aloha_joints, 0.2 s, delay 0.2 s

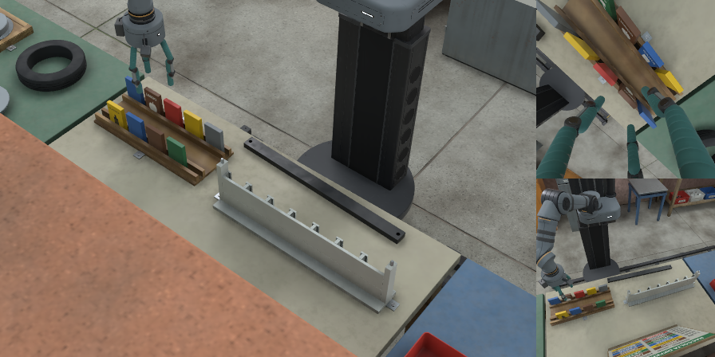R joints 13 20 53 83 -14 52 42, 578 -275 929, 0 0 -100, 100 2 0, 81. Torso joints 843. Base. Camera 1596 1026 2254, -51 -46 -73, -65 76 -2
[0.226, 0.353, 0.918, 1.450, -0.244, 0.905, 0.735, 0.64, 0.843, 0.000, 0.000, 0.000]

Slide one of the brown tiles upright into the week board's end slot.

[0.213, 0.367, 0.995, 1.450, -0.220, 0.805, 0.768, 0.22, 0.843, 0.000, 0.000, 0.000]
